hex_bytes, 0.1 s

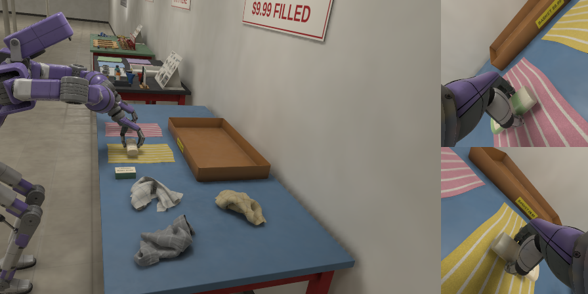R -343 655 1531, 5 98 -17, 95 0 31, 44, tips 15 18 124, 21 77 125, 4 78 125, -12 78 121. L -436 653 1806, -6 98 17, -95 0 -31, 44, tips 15 -18 124, 21 -77 126, 4 -78 126, -12 -78 122. Base. Camera 694, 5 37 93, 99 -12 0

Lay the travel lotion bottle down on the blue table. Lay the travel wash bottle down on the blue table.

8007F8821800800800B1A8008008008008008008008008008008008008067FF823800800800B0980D8027F680080080080080080080581A7F7800800800
